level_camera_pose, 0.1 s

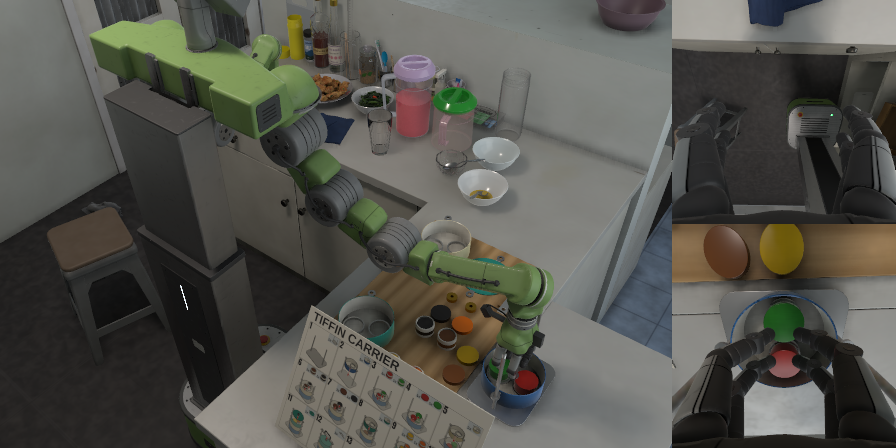R 336 1182 856, 1 100 0, 64 0 77, 19, tips 19 -17 147, 18 18 146, -18 17 147, -18 -18 147. L -244 1102 1765, 0 100 0, 77 0 -64, 126, tips 18 74 147, 18 -74 147, -18 -74 147, -18 74 147. Base. Camera 1253, -3 66 75, 100 5 0
R584796464501600500564500577019t500500500i500500500m500500500r500500500 L439775691500600500577500436126t500500500i500500500m500500500r500500500 B500500500

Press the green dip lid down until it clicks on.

R582796466500600500564500577007t500503500i500497500m500497500r500504500
